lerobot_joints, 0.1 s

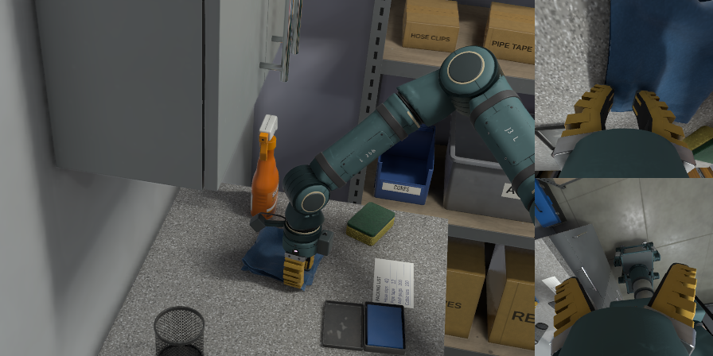R joints -43 37 -10 104 -14 52 44, 459 74 248, 0 0 -100, 0 -100 0, 87. L joints 24 61 -73 105 77 52 -39, 215 630 16, 1 0 -100, 100 -5 1, 29. Torso joints 186. Camera -905 384 1058, 78 22 -59, 31 -95 5
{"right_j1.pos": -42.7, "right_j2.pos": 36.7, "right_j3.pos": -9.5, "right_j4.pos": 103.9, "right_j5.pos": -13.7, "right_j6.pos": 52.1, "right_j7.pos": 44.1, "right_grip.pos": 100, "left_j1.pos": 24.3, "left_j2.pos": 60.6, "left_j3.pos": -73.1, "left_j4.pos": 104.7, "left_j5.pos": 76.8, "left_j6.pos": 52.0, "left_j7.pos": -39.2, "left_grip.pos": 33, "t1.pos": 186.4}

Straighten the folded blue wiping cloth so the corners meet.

{"right_j1.pos": -42.7, "right_j2.pos": 36.8, "right_j3.pos": -9.5, "right_j4.pos": 103.8, "right_j5.pos": -13.7, "right_j6.pos": 52.2, "right_j7.pos": 44.1, "right_grip.pos": 100, "left_j1.pos": 24.6, "left_j2.pos": 60.6, "left_j3.pos": -72.5, "left_j4.pos": 104.7, "left_j5.pos": 77.3, "left_j6.pos": 52.0, "left_j7.pos": -39.6, "left_grip.pos": 21, "t1.pos": 186.1}
